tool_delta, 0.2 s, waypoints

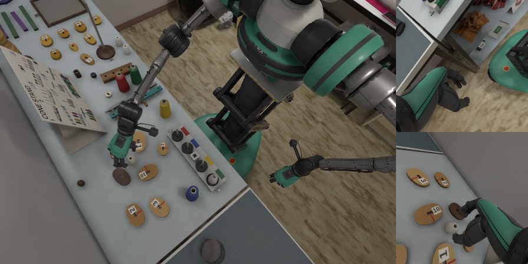R -212 856 267, 1 100 1, -47 1 -88, 51, tips 15 13 124, 24 80 126, 6 80 125, -10 41 66, -21 39 60. L 452 982 233, 30 94 14, 86 -33 37, 30, tips 15 -24 124, 24 -69 125, 7 -69 126, -10 -40 66, -22 -39 59. Base. Camera 1698, 7 91 41, 100 -7 0

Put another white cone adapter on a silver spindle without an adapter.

R499496523500500500500t500501500i500500500m500500500r500500500l500500500 L500500500500500500501t500500500i500500500m500500500r500500500l500500500 B500500500
